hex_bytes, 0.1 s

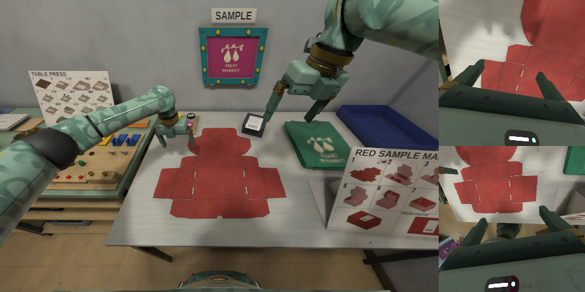R 177 219 309, -15 99 8, 98 13 16, 110. L -174 448 432, 4 100 0, 100 -4 0, 110. Base. Head 0 47. Camera 1374, 0 73 68, 100 0 0

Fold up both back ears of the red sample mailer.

8047778957BB7C883F000800800800800800800000800800800800800
